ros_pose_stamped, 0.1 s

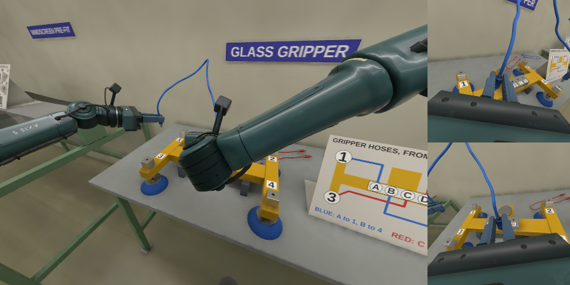R 470 32 309, 95 0 -32, 0 -100 -1, 15. L 599 248 306, 62 -74 -26, -77 -64 -1, 15. Base. Camera 119 8 506, 85 7 -52, 8 -100 0
right_pose: {position: {x: 0.4696, y: 0.0321, z: 0.3091}, orientation: {x: -0.814, y: 0.000, z: -0.581, w: 0.003}}
right_gripper: {position: 0.0147}
left_pose: {position: {x: 0.5985, y: 0.2479, z: 0.3059}, orientation: {x: 0.720, y: -0.338, z: 0.550, w: 0.255}}
left_gripper: {position: 0.0148}
base: {forward: 0.0000, left: 0.0000, turn_left: 0.000}

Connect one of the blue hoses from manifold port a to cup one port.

right_pose: {position: {x: 0.4696, y: 0.0315, z: 0.3091}, orientation: {x: -0.814, y: 0.001, z: -0.581, w: 0.003}}
right_gripper: {position: 0.0010}
left_pose: {position: {x: 0.5987, y: 0.2478, z: 0.3060}, orientation: {x: 0.720, y: -0.338, z: 0.551, w: 0.255}}
left_gripper: {position: 0.0004}
base: {forward: 0.0081, left: 0.0333, turn_left: -0.040}
